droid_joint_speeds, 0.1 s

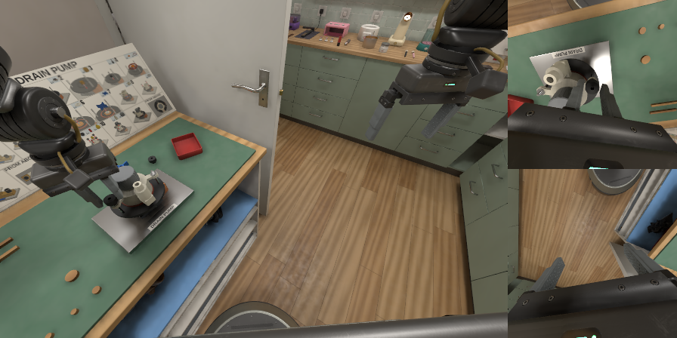R joints -29 140 53 117 -77 42 157, 424 -318 1125, 0 0 -100, 0 100 0, 110. L joints 139 45 -126 136 -67 23 -155, 386 306 1003, 0 0 -100, -50 86 0, 30. Torso joints 666. Camera 129 -5 1361, 67 -4 -74, -6 -100 0

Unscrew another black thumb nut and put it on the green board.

[0.01, -0.01, 0.00, 0.01, 0.00, 0.00, 0.00, 0.00, -0.01, 0.01, 0.01, 0.01, -0.01, -0.01, 0.44, 0.87, 0.000]
